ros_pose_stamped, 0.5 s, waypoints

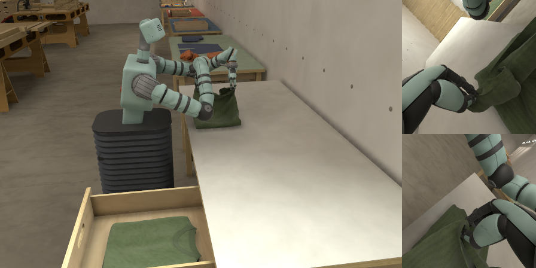R 365 76 974, 0 -1 -100, -1 100 -1, 1, tips 15 36 102, 19 50 105, 5 50 105. L 564 79 973, 0 0 -100, -1 100 0, 0, tips 12 -39 102, 18 -45 105, 1 -43 104. Base. Camera 178 -1744 1594, 10 89 -44, 99 -12 -2
right_pose: {position: {x: 0.3651, y: 0.0759, z: 0.9738}, orientation: {x: -0.003, y: 1.000, z: -0.003, w: 0.000}}
right_gripper: {position: 0.0012}
right_thumb: {thumb_x: 0.0147, thumb_y: 0.0360, thumb_z: 0.1016}
right_index: {index_x: 0.0185, index_y: 0.0498, index_z: 0.1052}
right_middle: {middle_x: 0.0047, middle_y: 0.0497, middle_z: 0.1050}
left_pose: {position: {x: 0.5641, y: 0.0786, z: 0.9729}, orientation: {x: -0.004, y: 1.000, z: 0.001, w: 0.001}}
left_gripper: {position: 0.0000}
left_thumb: {thumb_x: 0.0124, thumb_y: -0.0393, thumb_z: 0.1015}
left_index: {index_x: 0.0179, index_y: -0.0446, index_z: 0.1054}
left_middle: {middle_x: 0.0012, middle_y: -0.0429, middle_z: 0.1039}
base: {forward: 0.0000, left: 0.0000, turn_left: 0.000}

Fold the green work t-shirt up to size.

right_pose: {position: {x: 0.3653, y: 0.0733, z: 0.9740}, orientation: {x: -0.003, y: 1.000, z: -0.002, w: 0.001}}
right_gripper: {position: 0.0000}
right_thumb: {thumb_x: 0.0176, thumb_y: 0.0629, thumb_z: 0.0856}
right_index: {index_x: 0.0161, index_y: 0.0269, index_z: 0.0928}
right_middle: {middle_x: 0.0043, middle_y: 0.0371, middle_z: 0.0986}
left_pose: {position: {x: 0.5642, y: 0.0759, z: 0.9731}, orientation: {x: -0.004, y: 1.000, z: 0.002, w: 0.001}}
left_thumb: {thumb_x: 0.0176, thumb_y: -0.0662, thumb_z: 0.0843}
left_index: {index_x: 0.0156, index_y: -0.0206, index_z: 0.0920}
left_middle: {middle_x: 0.0040, middle_y: -0.0340, middle_z: 0.0980}
base: {forward: 0.0001, left: 0.0542, turn_left: 0.001}
